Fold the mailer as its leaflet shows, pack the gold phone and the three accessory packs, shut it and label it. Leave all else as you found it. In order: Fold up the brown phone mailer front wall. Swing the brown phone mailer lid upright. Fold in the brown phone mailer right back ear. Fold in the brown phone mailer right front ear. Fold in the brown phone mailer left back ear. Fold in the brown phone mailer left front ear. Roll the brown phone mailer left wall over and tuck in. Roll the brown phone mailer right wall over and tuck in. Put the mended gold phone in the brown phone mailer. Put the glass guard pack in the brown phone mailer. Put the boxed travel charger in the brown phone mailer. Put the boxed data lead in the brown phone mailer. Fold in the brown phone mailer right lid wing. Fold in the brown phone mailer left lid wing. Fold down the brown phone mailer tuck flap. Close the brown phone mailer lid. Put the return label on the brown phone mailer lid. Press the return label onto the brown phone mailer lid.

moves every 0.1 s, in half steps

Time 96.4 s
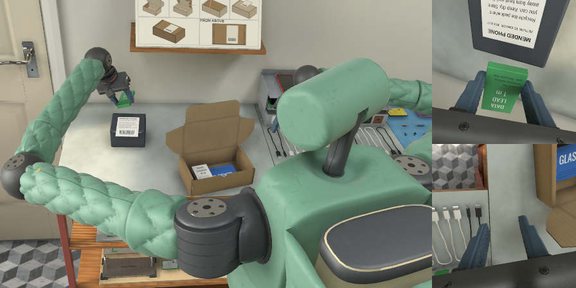C538 R570735569476597506409479465040e708688547 L435741609532590530405532508049e393710467

L525458369471494493500e468484446
L536470362469494499500e472486450
L539478365468492503500e475484453
L544484365468488506500e480486460
L547486365469486510500e479482457
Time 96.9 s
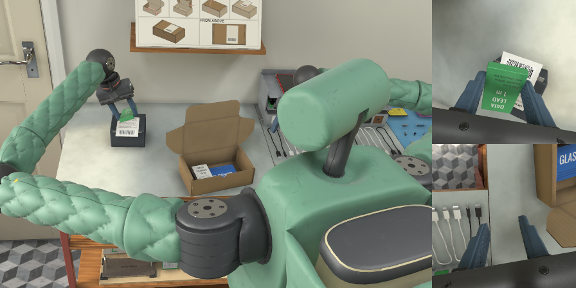C538 R570735569476597506409479465040e708688548 L444733572533594508406534491049e384705450

L551490366471484511500
L556494367472482513500
L565498372475480513500
L573500380479478514500
L590504395487478515500e500496500
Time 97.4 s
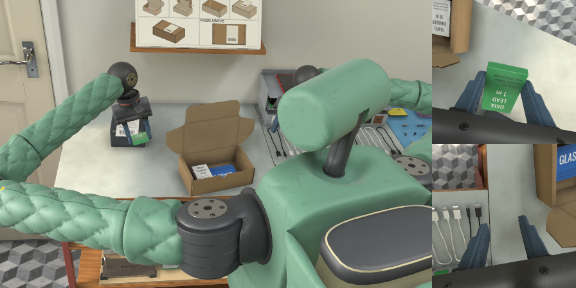C538 R570735569476597506409479465040e708688548 L459732540522597492407519469049e380701439

L606508413495480517500e505498521
L624514440502484518500e518508557
L634518468509488519500e534514593
L639522496516494518500
L637522516522500517500
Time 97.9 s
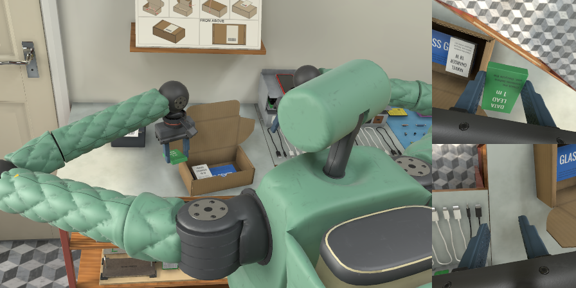C538 R570735569476597506409479465040e708688548 L490736527507600498410505458049e386703455

L633522529523504516500
L628522538525506514500
L627524545528508514500
L621528548528508514500e598514618
L596546543522508512500
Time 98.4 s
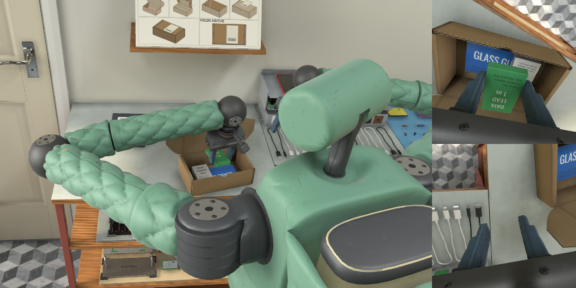C538 R570735570476597506409479465040e708688548 L524744537493598520407501463049e409707489

L560566535515506508500
L522578520
L501574511
L493556505
L497536500e500516494
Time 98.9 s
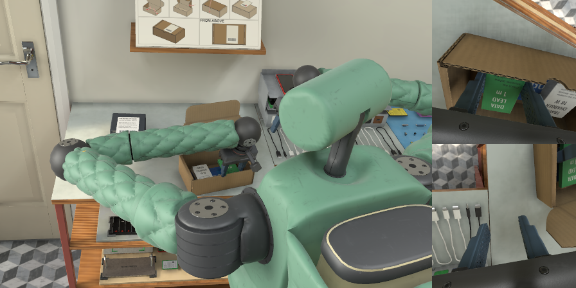C538 R570735569476597506409479465040e707688548 L531762543490596526406500466049e416717494

L500514500
L500502500500500500510
hold
hold
L498498496
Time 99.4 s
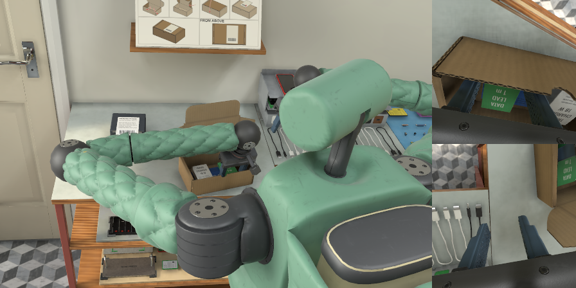C538 R570735570476597506409479465040e708688548 L532764544490596526406500466059e416717494

hold
hold
hold
L500466497
L497432494
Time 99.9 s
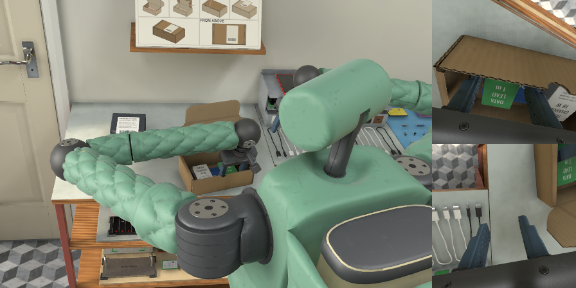C538 R570735570476597506409479465040e708688548 L532760544490596526406500466059e416716494

L487410485501500499500
L466416475500500497495
L424432474498502490500e426464430
L384458476495502487490e400476387
L363472476496502486500e393482359
